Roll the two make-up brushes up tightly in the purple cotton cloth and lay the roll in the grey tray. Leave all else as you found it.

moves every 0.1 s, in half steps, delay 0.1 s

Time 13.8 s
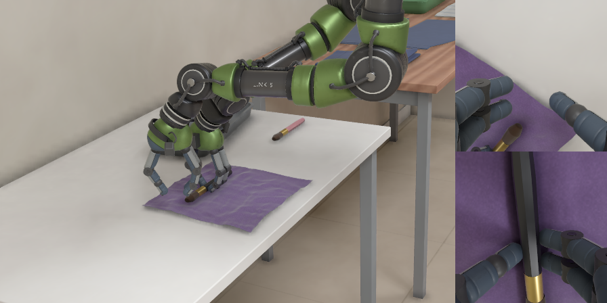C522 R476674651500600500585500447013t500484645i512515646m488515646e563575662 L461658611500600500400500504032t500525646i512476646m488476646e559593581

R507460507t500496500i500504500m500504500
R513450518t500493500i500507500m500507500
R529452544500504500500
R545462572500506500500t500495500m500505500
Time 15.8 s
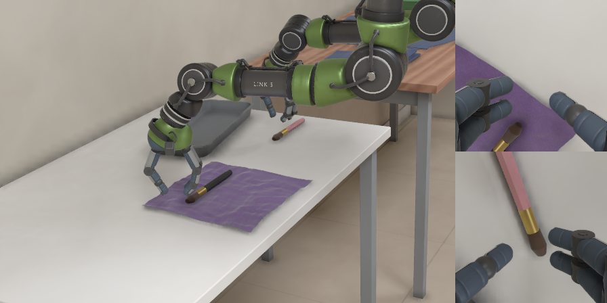C522 R523662733500600500568500427031t500475645i512523646m488524646e611593680 L461658611500600500400500504032t500525646i512476646m488476646e559593581

R526498541
R513498520500502500500
hold
hold
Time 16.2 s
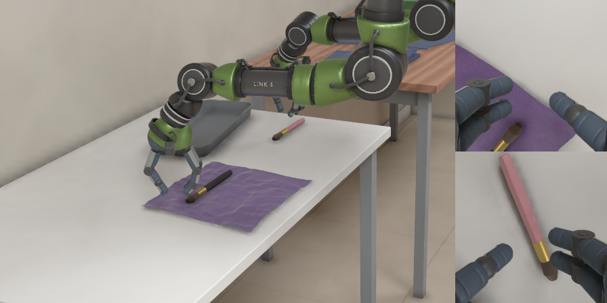C522 R528662740500600500566500425031t500475645i512523646m488524646e611593680 L461658611500600500400500504032t500525646i512476646m488476646e559593581

hold
hold
hold
R502498498
R501498496
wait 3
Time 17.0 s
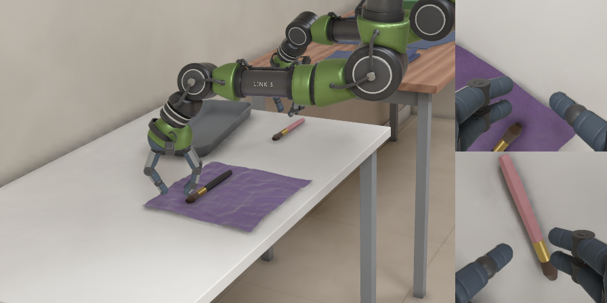C522 R528662739500600500566500425031t500475645i512523646m488524646e611593680 L461658611500600500400500504032t500525646i512476646m488476646e559593581

R502508500t500498500i500502500m500502500
R504520499
R504538499
R506550497502500500500
R506554497
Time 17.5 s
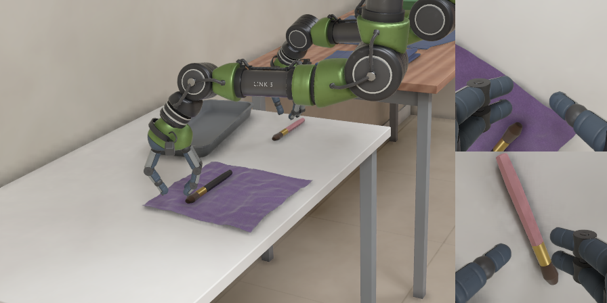C522 R528665739500600500566500425034t500473645i512525646m488525646e611593680 L461658611500600500400500504032t500525646i512476646m488476646e559593581

R504550497
R504538497500500500500
R502526500
R502514500
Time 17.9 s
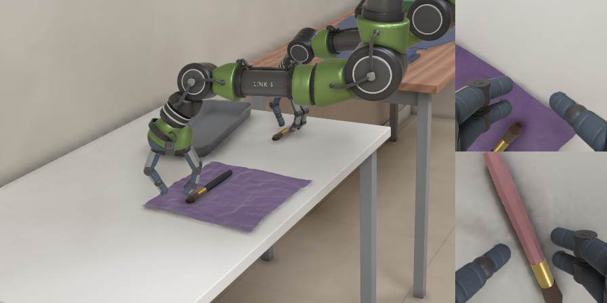C522 R528673739500600500566500425035t500473645i512525646m488526646e610592681 L461658611500600500400500504032t500525646i512476646m488476646e559593581

hold
hold
hold
Rt500504500i500496500m500496500
hold
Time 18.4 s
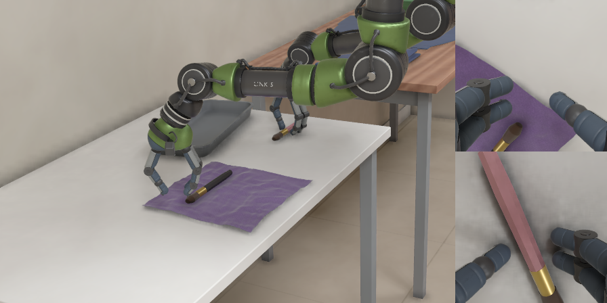C522 R529675739500600500566500425035t500473645i512525646m488526646e609592681 L461658611500600500400500504032t500525646i512476646m488476646e559592581

Ri500496500
Rt500504500i500496500m500496500
Rt500504500i500496500m500496500
Rt500504500i500496500m500496500
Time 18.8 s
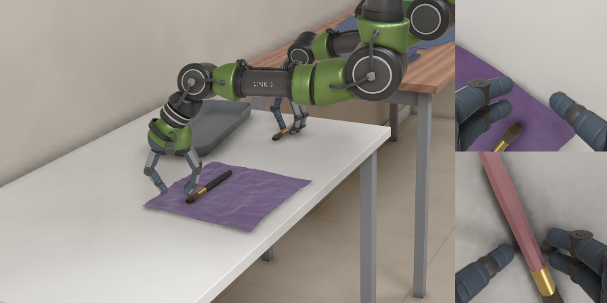C522 R528675739500600500566500425027t500477645i512521646m488522646e609592681 L461658611500600500400500504032t500525646i512476646m488476646e559592581

Rt500504500i500496500m500496500
Rt500504500i500496500m500496500
Rt500504500i500496500m500496500
Rt500504500i500496500m500496500
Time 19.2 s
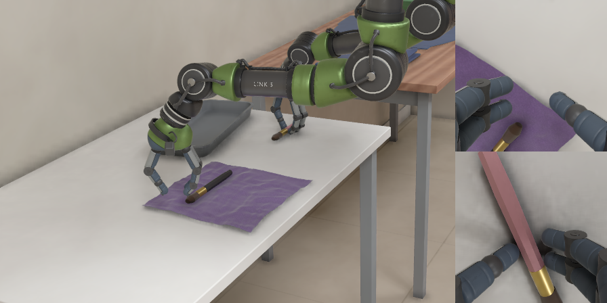C522 R528675739500600500566500425019t500481645i512517646m488518646e609592681 L461658611500600500400500504032t500525646i512476646m488476646e559592581

Rt500504500i500496500m500496500
Rt500499500i500496500m500501500
Ri500496500
Rt500503499i500499499m500498499
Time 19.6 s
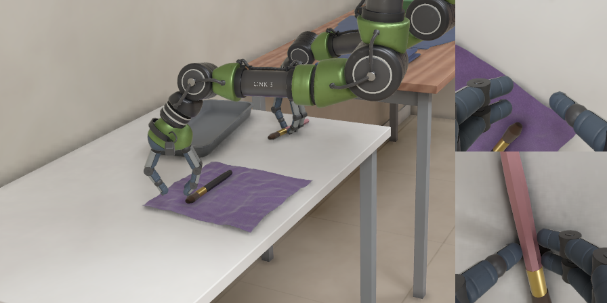C522 R528675739500600500566500425014t500484645i512513647m488515647e609592681 L461658611500600500400500504032t500525646i512476646m488476646e559592581

Rt500508498i500497499m500494499
Rt500512496i500494498m500491498
R502498498i500493497 L509498505500502500500
R502496498i500492497m500492497 L520498511500506500500
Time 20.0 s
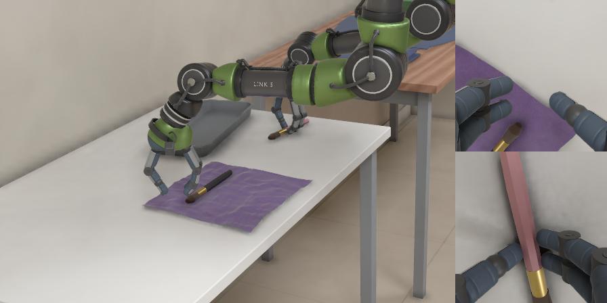C522 R528675739500600500566500425012t500485645i512513646m488515646e609592681 L461658611500600500400500504032t500525646i512476646m488476646e559592581

R502486500m500492497 L542500524500514500500
R502470500 L567500541500524500500
R501454492 L587500554500532500500
R496442476500496500500 L598500560500534500500
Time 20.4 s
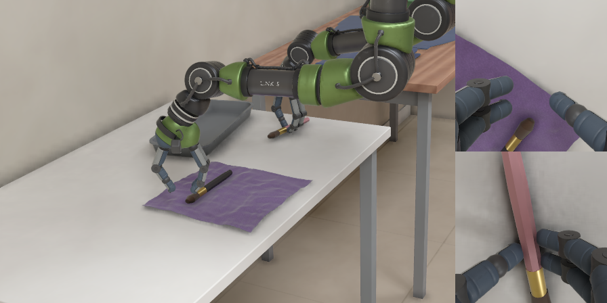C522 R528673739500600500566500425011t500485645i512513646m488514646e610592681 L466658615500600500401500510032t500525646i512476646m488476646e563593580

R488444449500492500500 L591500555500532500500
R480456418500486500500 L573500542500526500500
R471472389500482500500 L547500527502518500500
R467484369500480500500 L524500515
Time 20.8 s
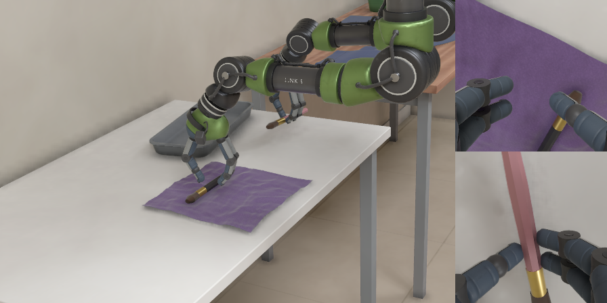C522 R527664733500600500569500427011t500485645i512513646m488514646e613593679 L481658624500600499404500528032t500525646i512476646m488476646e571592575

R463492362500478500500
R463494358498478500500
R465496358498476500500 L502498500500500500500
R465496358498476500500
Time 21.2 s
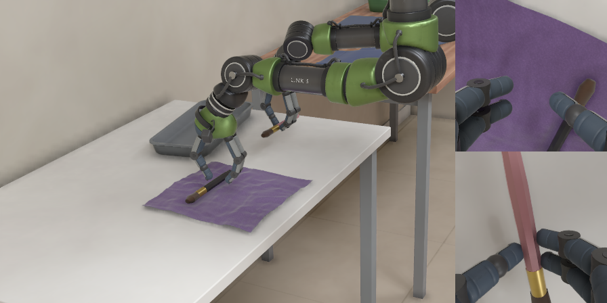C522 R521663711500600501577500436011t500485645i512513646m488514646e617593677 L483658626500600500405500532032t500525646i512476646m488476646e573592574

R464496356498476500500
R463496356498478500500
R465496360498478500500
R466496366498478500500
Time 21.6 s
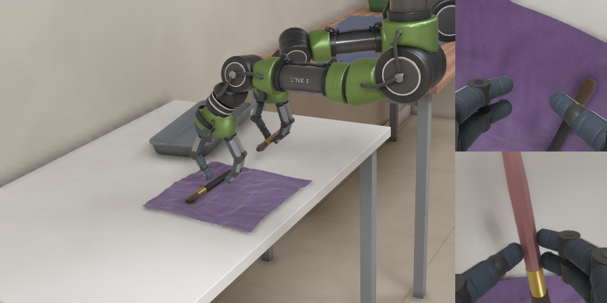C522 R515662688500600501585500447011t500485645i512513646m488514646e615593677 L483658626500600500405500532032t500525646i512476646m488476646e573592574

R471496383498480500500
R478498408498486500500
R485498440498490500500
hold
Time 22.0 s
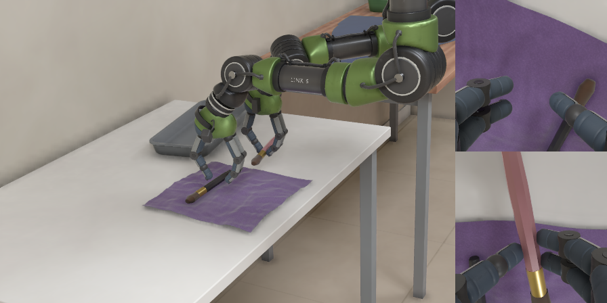C522 R509662668500600501590500457011t500485645i512513646m488514646e609592676 L483658626500600500405500532032t500525646i512476646m488476646e573592574

R498498488
hold
hold
L502500500
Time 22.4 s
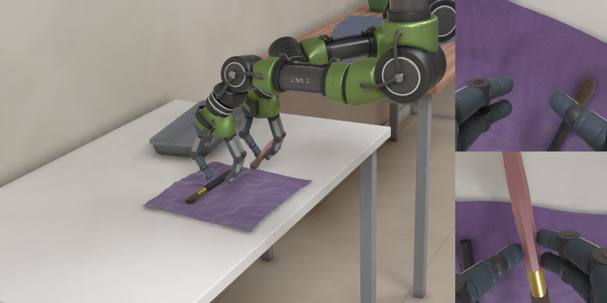C522 R508662664500600500591500459011t500485645i512513646m488514646e608592675 L483658626500600500405500532032t500525646i512476646m488476646e573592574

hold
hold
hold
R502498502
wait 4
B502507497
B505520491
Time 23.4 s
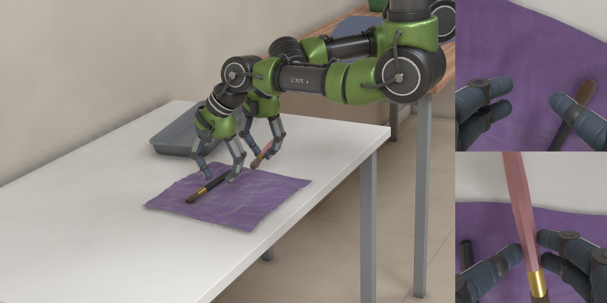C522 R508662664500600500591500459011t500485645i512513646m488514646e608592675 L483658626500600500405500532032t500525646i512476646m488476646e573592574

B508535484
B511546479
B514553477
B515556475
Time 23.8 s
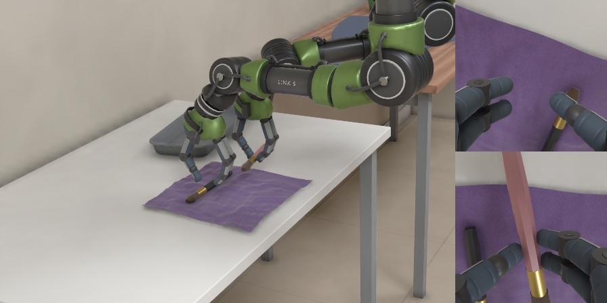C522 R502661659500600500589500455011t500485645i512513646m488514646e601592665 L476658622500600500407500536032t500525646i512476646m488476646e562592566

B514554475
B513548478
B510539482
B507527487
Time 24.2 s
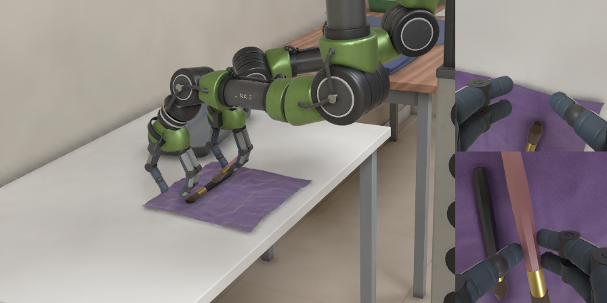C522 R487662648501600500586500449011t500485645i512513646m488514646e588592648 L458658612500600500409500542032t500525646i512476646m488476646e542592552

Rt500508497m500491496 B503513493
hold
hold
hold
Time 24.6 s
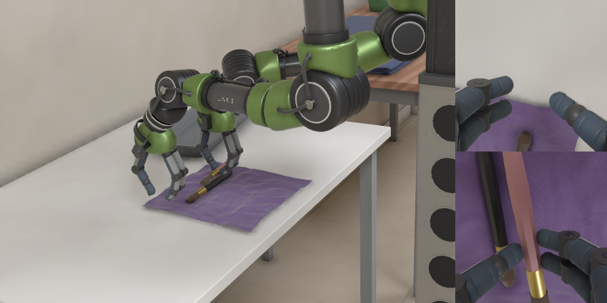C522 R484662645501600500584500446011t500485645i512512646m488514646e584592643 L453658611500600500411500545032t500525646i512476646m488476646e535592547

hold
hold
R497500496
hold
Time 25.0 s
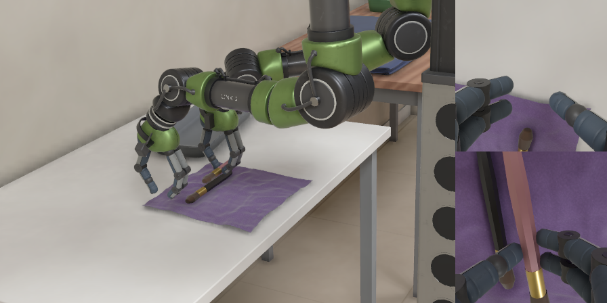C522 R484662646500600500585500447011t500485645i512512646m488514646e584592643 L454658611500600500410500545032t500525646i512476646m488476646e535592548

hold
hold
hold
hold
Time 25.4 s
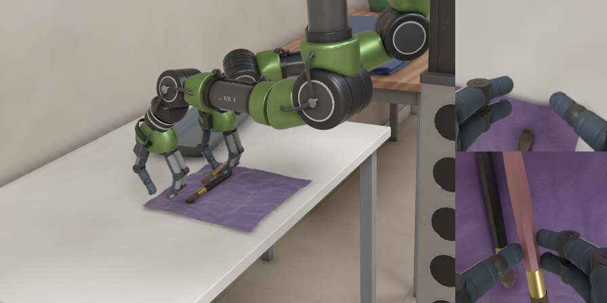C522 R484662645500600500585500447011t500485645i512512646m488514646e584592643 L454658611500600500410500545032t500525646i512476646m488476646e535592548

hold
R502508500500504500500
R502518502500508500500
R503534504500512500500
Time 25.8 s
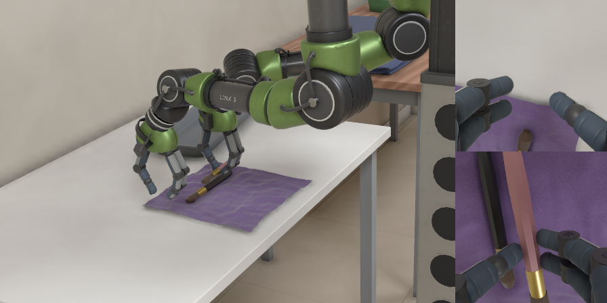C522 R484662646500600500584500446011t500485645i512512646m488514646e584592643 L454658611500600500410500545032t500525646i512476646m488476646e535592548

R503546506500514502500
R503550506500512502500
R503548504
R502536502
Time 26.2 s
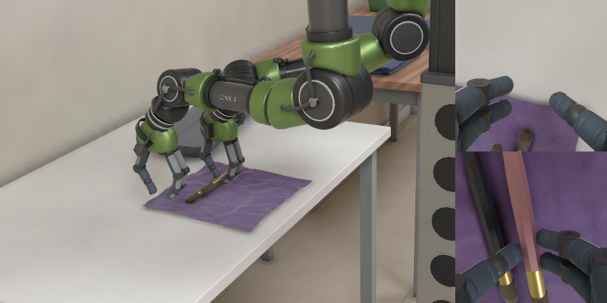C522 R484669646500600500580500440011t500485645i512512646m488514646e582592643 L454658611500600500410500545032t500525646i512476646m488476646e535592548

R502524500
R502512500
R502506500
hold
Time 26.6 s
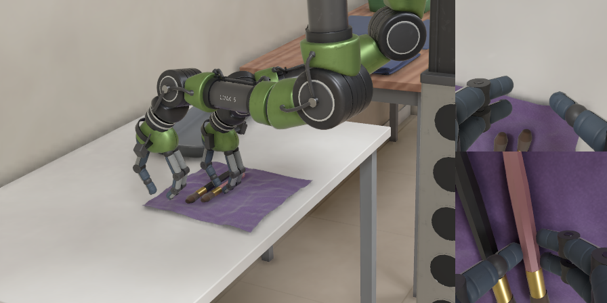C522 R484674647500600500580500439011t500485645i512512646m488514646e581592642 L454658611500600500410500545032t500525646i512476646m488476646e535592548

hold
hold
R502498500t500506498i500494498m500494498 L502498500
R502496500t500502499i500498499m500498499
R502488500t500499500i500501500m500501500 L499500508
